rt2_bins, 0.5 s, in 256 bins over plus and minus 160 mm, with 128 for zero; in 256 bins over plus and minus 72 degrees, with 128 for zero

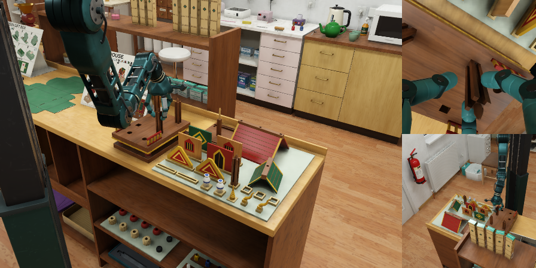R 368 325 1008, -2 -1 -100, -86 -51 2, 33, tips 0 -24 152, 22 12 152, -22 13 152. Base. Camera 5 -866 1627, 36 79 -50, 91 -40 2

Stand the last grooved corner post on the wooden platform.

0 143 92 173 128 128 108 199 128 128 128 128 128 128 128 128 128 128 128 128
